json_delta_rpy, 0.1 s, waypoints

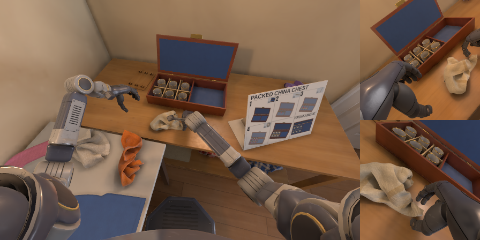R 544 6 814, 1 16 -99, 100 -1 1, 40, tips 15 19 124, 24 75 126, 6 75 125, -9 40 66, -22 39 59. L 556 267 963, 0 -19 -98, -88 46 -9, 67, tips 15 -6 125, 21 -88 126, 4 -88 126, -13 -89 121, -28 -90 109. Base. Head 3 55. Camera 106 5 1481, 58 3 -82, 5 -100 0

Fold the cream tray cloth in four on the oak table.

{"right": {"position": {"x": -1.6, "y": -0.5, "z": -1.2}, "rotation": {"roll": -4.3, "pitch": -0.2, "yaw": 0.0}, "grip": 0.43, "thumb": {"thumb_x": -0.3, "thumb_y": 0.0, "thumb_z": 0.0}, "index": {"index_x": 0.0, "index_y": -0.3, "index_z": 0.0}, "middle": {"middle_x": 0.0, "middle_y": -0.4, "middle_z": -0.1}, "ring": {"ring_x": 0.0, "ring_y": 0.1, "ring_z": 0.0}, "little": {"little_x": 0.1, "little_y": 0.0, "little_z": 0.1}}, "left": {"position": {"x": -0.1, "y": 0.1, "z": 0.7}, "rotation": {"roll": 0.2, "pitch": 0.0, "yaw": 0.6}, "grip": 0.69, "thumb": {"thumb_x": 0.0, "thumb_y": 0.3, "thumb_z": 0.0}, "index": {"index_x": 0.0, "index_y": -0.2, "index_z": 0.0}, "middle": {"middle_x": 0.0, "middle_y": -0.2, "middle_z": 0.0}, "ring": {"ring_x": 0.0, "ring_y": 0.4, "ring_z": 0.0}, "little": {"little_x": 0.1, "little_y": -0.2, "little_z": 0.3}}, "base": {"forward": 0.0, "left": 0.6, "turn_left": 0.0}}
